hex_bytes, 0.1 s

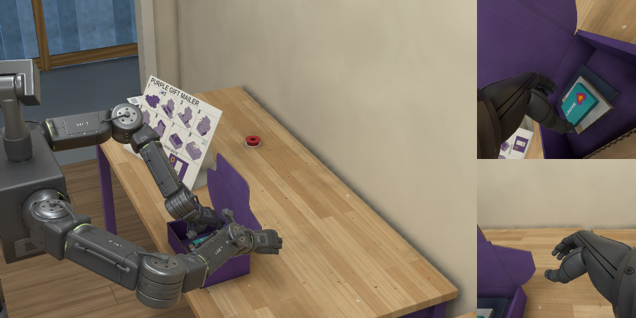R 67 1148 1547, -2 72 70, 99 -9 12, 30, tips 13 18 105, 18 60 105, 3 61 105, -10 61 102, -23 63 92. L -95 1250 1718, -16 93 33, -90 0 -44, 70, tips 12 2 104, 18 -80 105, 3 -80 105, -11 -81 102, -23 -79 90. Base. Camera 2118, 0 50 87, 100 0 0

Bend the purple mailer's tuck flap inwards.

7FE8007FC800800800A1B8008008008008008008008008008008008008008008007CE83078D85286981B084800800800800800800800800800800800800800800800800800800
